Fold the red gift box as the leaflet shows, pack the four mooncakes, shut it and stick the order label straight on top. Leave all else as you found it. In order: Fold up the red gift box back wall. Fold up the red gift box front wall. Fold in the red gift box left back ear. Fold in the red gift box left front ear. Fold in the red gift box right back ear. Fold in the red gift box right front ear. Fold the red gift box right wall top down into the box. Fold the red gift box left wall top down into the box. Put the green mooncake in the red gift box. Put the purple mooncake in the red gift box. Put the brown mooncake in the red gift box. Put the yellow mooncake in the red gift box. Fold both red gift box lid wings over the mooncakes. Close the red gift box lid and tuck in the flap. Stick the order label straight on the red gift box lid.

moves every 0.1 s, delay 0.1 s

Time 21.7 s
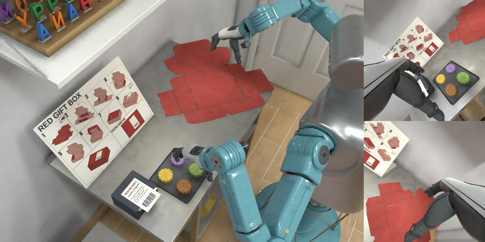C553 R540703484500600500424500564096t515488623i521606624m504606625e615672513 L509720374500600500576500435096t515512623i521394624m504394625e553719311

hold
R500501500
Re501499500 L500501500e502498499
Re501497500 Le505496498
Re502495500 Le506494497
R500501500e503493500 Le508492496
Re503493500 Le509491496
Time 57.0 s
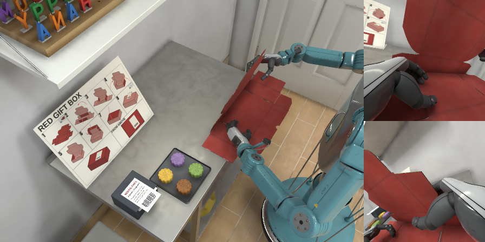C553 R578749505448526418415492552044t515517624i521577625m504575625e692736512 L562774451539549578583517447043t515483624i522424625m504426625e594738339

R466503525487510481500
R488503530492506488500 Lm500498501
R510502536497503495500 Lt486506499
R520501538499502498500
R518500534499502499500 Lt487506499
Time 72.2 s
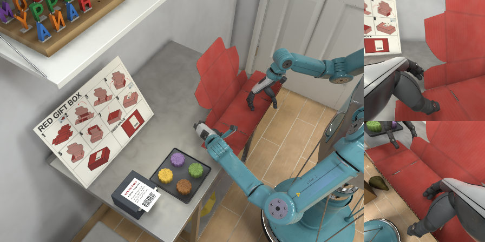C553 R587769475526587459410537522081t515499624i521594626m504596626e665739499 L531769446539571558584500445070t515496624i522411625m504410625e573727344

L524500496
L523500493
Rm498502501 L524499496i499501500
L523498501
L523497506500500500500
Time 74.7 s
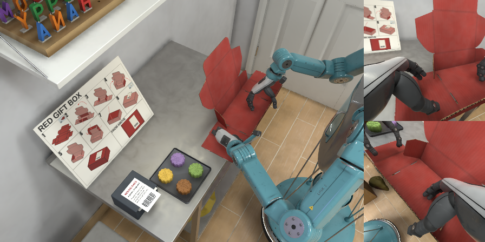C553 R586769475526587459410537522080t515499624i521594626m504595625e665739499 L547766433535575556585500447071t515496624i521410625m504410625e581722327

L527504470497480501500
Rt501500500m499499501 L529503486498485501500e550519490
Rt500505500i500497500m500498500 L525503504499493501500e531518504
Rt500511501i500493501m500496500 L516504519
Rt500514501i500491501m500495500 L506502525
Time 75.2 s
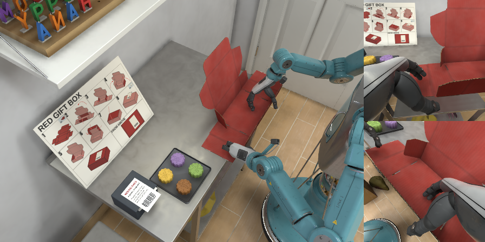C553 R587769475527587459410538521080t515499625i521593626m504594625e665740499 L557768423521577561595500467071t515496624i521410625m504410625e600726319

Rt500507501i500496501m499498501 L493500524
Rt500502500i500498500m499498501 L483500521
Rt500498499i500501499 L483501522
Rt500497499i500501499 L488500525
L495500526
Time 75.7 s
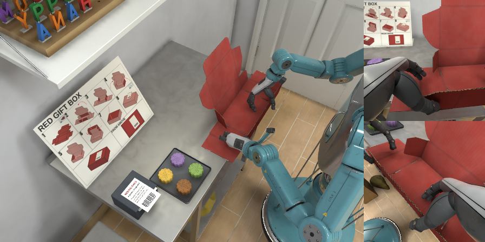C553 R587770474528587458410539521064t516508626i521586626m505589624e665740499 L554769435521577561595500468071t515496624i521410625m504410625e597734331

Rt500495500i500506500m499505501 L502500526t501499501
Rt500496499i500504499m499502501 L507500525
Rt500494499i500506499m499507501 L509500523
Ri500504500m499508502 L506500515t502500500
Rm499509502 L502500505
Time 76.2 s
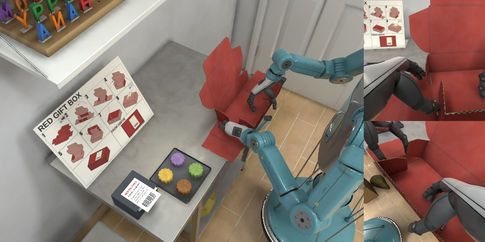C553 R587770474528586458411539521074t515501624i521593625m505589624e665740499 L555768449521577561594500467070t514495625i521410625m504410625e597741345

Rm498510501 L493498490t502500500
Rm498511501 L485495479501500499500
Rm498512501 L484491477505503497500t501501500
L488487482510506495500t500501500
Rm498513502 L493484488515508494500
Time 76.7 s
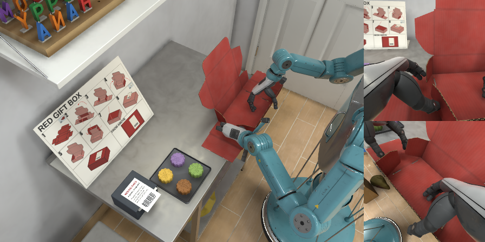C553 R587769474528586458410539521078t515500624i521595626m504590624e665740499 L551766443523575563594499466070t516495625i521410625m504410625e593737338

Rm498514502 L497482494518510492500t499500500
Rm498515501 L499482498519509491500e467463480
Rm498516501 L499487500516505492500e474471488
Rm498517500 L500493502513502493500e488487497
L502495505512502493500e504506504
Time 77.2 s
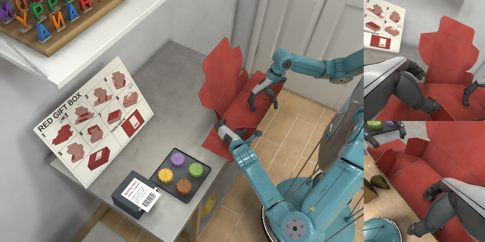C553 R587769474528586458410539521078t515500624i521595626m504590625e665740499 L550756440542547578588500452070t515496625i521410625m504410625e579720326

Rm498518500 L503494507514502492500e523527511
Rm498519500 L505492510520502489500
Rm498520499 L506491511522501487500
L504494507515500492500
Rm498521499
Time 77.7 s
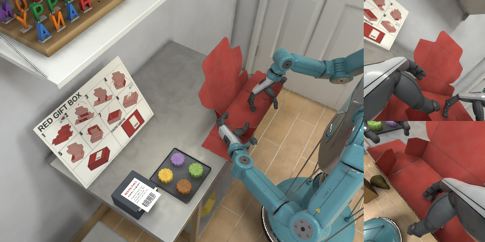C553 R587769474528586458410539521078t515500624i521595626m504591625e665740499 L553751444549516585587499450070t515496625i521410625m504410625e593735335

Rm498521499 L499501501
Rm499522499
Rm499523498
Lt500506500i500492499m500497500
Rm498524498 Lt500519497i500478494m500485497
Lt500531490i500472489m500474492
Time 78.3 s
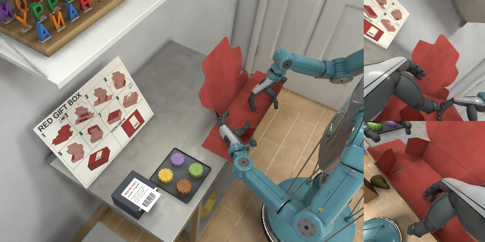C553 R588769474528586458410539521079t515500624i521595626m504592625e665740499 L553750445550511586587500450073t515497625i521409625m504410625e595737337

Rm498525498 Lt500530486i500474487m500467486
Rm498525497 Lt498522485i500480487m500477489
Rm498526497 Lt499511491i500488492m500485491
Lt500505494
Rm498526497
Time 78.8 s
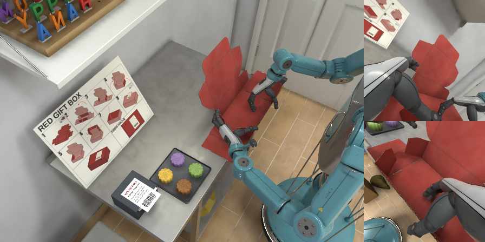C553 R588769474528586458411539521079t515500624i521595626m504592625e665740499 L553750445550511586587500450096t514534609i521372608m504373611e595737337

Rm498527497 L499501502t501496504i500503503m500504504
L498502506501500500500t500489509i500509508m500511509
L497503511502500500500t500489509i500513510m500513510
Rm498528496 L497504513502500500500t500491506i500507505m500506504
L497504513502501501500i500504503m500502501
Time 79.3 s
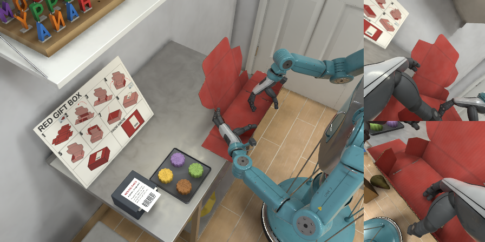C553 R588769474528586458411539521079t515500624i521595626m504592625e665740499 L553751447550510586587501450096t515527614i521378614m504379617e595739340

Rm498529496 L496503513t500499500i500505502m500503500
L496504513501500500500t500506496i500503502m500502502
L497504513502500501500t500501499
Rm498529496 L498505512t500498501
L500508506499500498500
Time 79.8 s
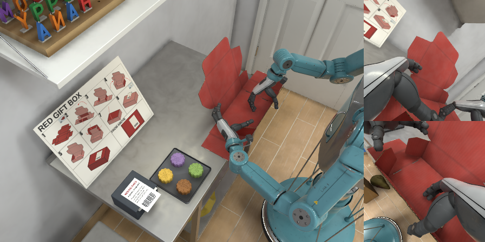C553 R588769474528586458411539521079t515500624i521595626m504593625e665740499 L552752455550507586586505449096t515525615i521384618m504383619e595742349

L503511500497500495500t500494503i500505502m500503501
L507508497498500496500t500501500i501500500m500501500
L509504497499500498500t500501500i500499499
L510502497499500498500m500499499
L510503497498500497500
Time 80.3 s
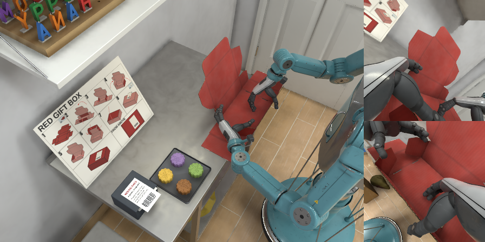C553 R588769474528586458411539521079t515500624i521595626m504593625e665740499 L555755455551507586586500449096t515522618i521385619m504384620e597742347

Rm498530496 L510503497498500497500
Rm498530495 L510504497499500497500m498500500
L510505498499500497500
L509506499499500499500
R499509501 L505509499502500504500
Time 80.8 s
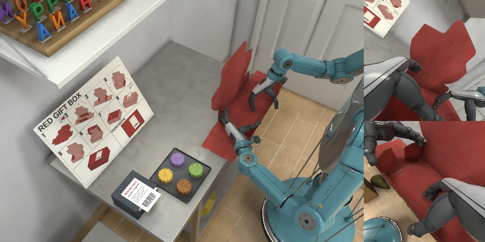C553 R588769474528586458411539521080t515500624i521595626m504594625e665740499 L561756453551507586586495450096t515523617i521384618m506384619e599741343

L501512499506500510500m497499500
L501515500508500512500m496500500
L500514500507500511500
L499510501504500506500
Lm495501501
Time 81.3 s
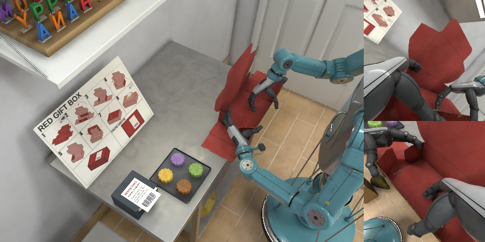C553 R588769474528586458410539521080t515500624i521595626m504594625e665740499 L563761452549507587585515450096t515523617i521384618m506382619e609746351

Lm495502501
Lm494502501
R499506501t500497501i500502500m498531495 Lm494503501
R500495502t500495500i500505500m498534493 Lt500499500
R502483506499501499500i500504500 Lm494503501
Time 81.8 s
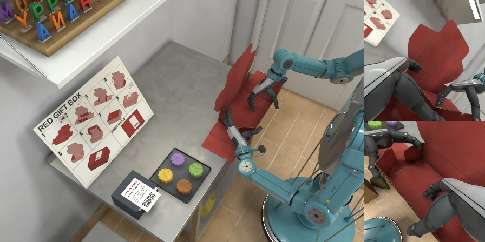C553 R588768474528586458411539521086t515498625i521596626m504602625e665740499 L563761452549507587585519451096t515523617i521384618m505382619e610747352

R505475517498502501500
R509471530497505505500m501486504 Lt501499500
R516479545494510511500m502477507 L500505500t500500501
R521488556492515516500m501477506 Lm493502500
R524495560491517518500m501487502 Lt499500500
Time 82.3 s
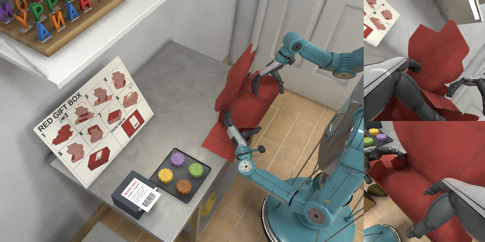C553 R593756489513586450410531529095t515495624i521599626m504609624e671738505 L562761452549507587585519451096t516523617i521384618m505384620e610747352

R524503558492517520500
R522519553494517523500
R519530545496517522500m500499500e547509468
R512524527498511514500
hold
